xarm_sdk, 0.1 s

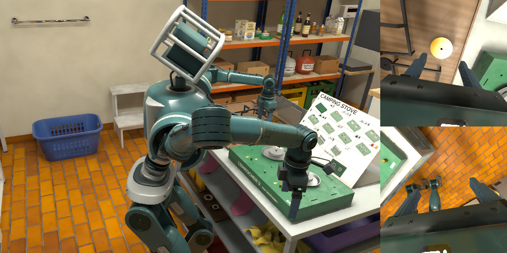R 388 -304 1036, 0 0 -100, 0 -100 0, 110. L 417 490 920, 0 0 -100, 43 -90 0, 72. Base. Camera 144 -1110 1662, -6 89 -45, 100 9 4
right.set_servo_cartesian([388.5, -303.8, 1036.3, -180.0, 0.0, 0.0])
right.set_gripper_position(850)
left.set_servo_cartesian([416.5, 490.2, 920.3, 179.8, 0.1, 25.5])
left.set_gripper_position(556)
base.move(0.0, 0.0, 0.0)

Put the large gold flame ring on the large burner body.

right.set_servo_cartesian([388.8, -304.0, 1036.1, -180.0, 0.0, 0.0])
left.set_servo_cartesian([414.3, 498.4, 882.3, 180.0, -0.1, 25.8])
base.move(0.1, 0.0, 0.0)
